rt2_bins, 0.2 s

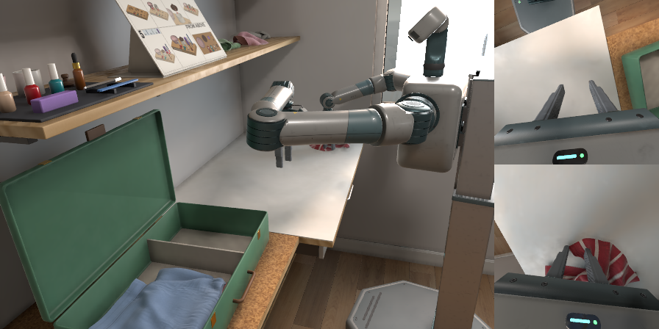R 583 -480 18, -2 -8 -100, 99 -17 -1, 38. L 497 217 209, 0 1 -100, 0 100 1, 61. Base. Camera -111 1386 738, 51 -77 -38, -85 -53 -7

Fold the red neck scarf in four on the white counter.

0 128 128 127 128 128 128 179 128 128 128 128 128 128 134 128 128 128
